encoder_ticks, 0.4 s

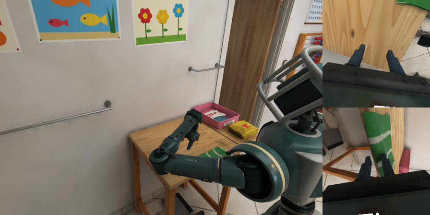R joints 49 28 -115 127 -25 -107 17, 345 -84 -1, 90 -3 -44, 44 0 90, 26. L joints 73 35 -70 109 66 -98 -23, 476 121 137, 26 -1 -97, -97 2 -26, 56. Torso joints 413. Base. Camera -155 694 762, 76 -49 -43, -54 -84 1
2609,2361,736,3491,1758,825,2241,26,2881,2447,1255,3289,2800,932,1782,56,413,0,0,2048

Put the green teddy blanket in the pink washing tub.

2610,2372,760,3514,1764,824,2216,9,2882,2447,1255,3289,2801,932,1782,56,412,0,0,2048
